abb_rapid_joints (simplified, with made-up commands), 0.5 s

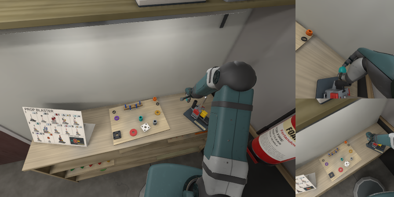R joints 0 45 105 -8 -14, 649 8 183, 3 -14 -99, 98 19 0, 10, tips 15 29 124, 15 64 125, 7 44 63. Torso joints 781. Base. Head 11 51. Camera 14 187 927, 61 12 -78, 19 -98 0
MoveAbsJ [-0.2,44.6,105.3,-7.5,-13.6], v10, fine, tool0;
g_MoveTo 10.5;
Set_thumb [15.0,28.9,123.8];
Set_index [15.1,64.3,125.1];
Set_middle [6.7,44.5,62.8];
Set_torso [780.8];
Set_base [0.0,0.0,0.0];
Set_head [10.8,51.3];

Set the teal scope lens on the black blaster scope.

MoveAbsJ [5.7,45.6,101.6,-4.4,-13.5], v150, fine, tool0;
g_MoveTo 0.0;
Set_thumb [16.2,45.3,119.0];
Set_index [17.4,49.2,120.3];
